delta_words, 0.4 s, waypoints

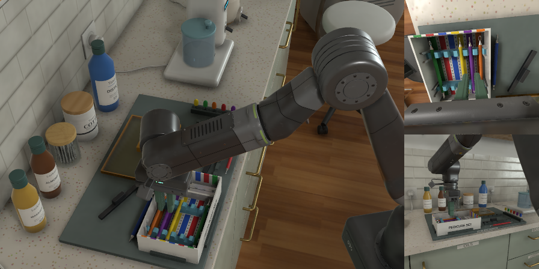R -77 931 722, 0 100 1, -97 0 26, 11. Base. Camera 1007, 0 70 71, 100 0 0

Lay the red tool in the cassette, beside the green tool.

R right 43 up 27 away 58 open 5
